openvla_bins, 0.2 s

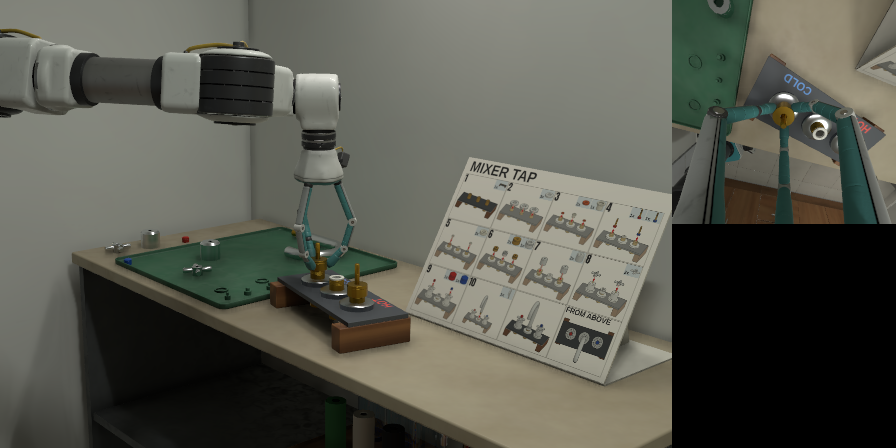R -31 66 1775, -1 97 24, 48 21 -85, 27, tips 0 -19 198, 16 9 198, -18 11 198. Base. Camera 571, 1 -97 -24

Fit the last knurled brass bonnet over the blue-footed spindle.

128 128 128 127 132 130 38 128 128 128 128 128 128 128 127 127 128 128 128
